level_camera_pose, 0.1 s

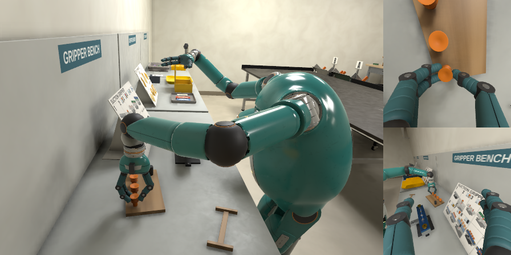R -68 157 1318, -41 13 -90, -91 -3 41, 126, tips 0 -75 146, 12 74 147, -12 74 147. L -150 490 676, 0 100 -1, 100 0 -2, 19, tips 0 17 145, 12 -18 146, -12 -19 146. Base. Camera 536, 2 35 94, 100 -5 0
R483539579459513410409497541126t500500500i500500500m500500500 L463622419500600499600500498019t500500500i500500500m500500500 B500500500

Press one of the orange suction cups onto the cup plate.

L463618419500600499600500498003t500494498i500504499m500505498
